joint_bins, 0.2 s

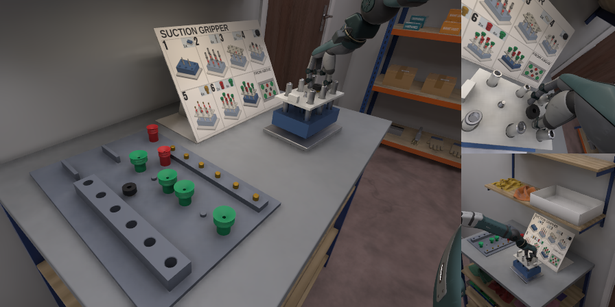R joints 23 10 110 23 0, 557 -195 137, 0 0 -100, 92 -39 0, 7, tips 1 31 125, 30 61 126, 7 45 69. Torso joints 480. Base. Camera 224 507 365, 57 -62 -54, -71 -70 5

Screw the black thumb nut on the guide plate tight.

128 128 128 128 128 0 136 137 126 123 119 125 128 128 128 128 128 128 128
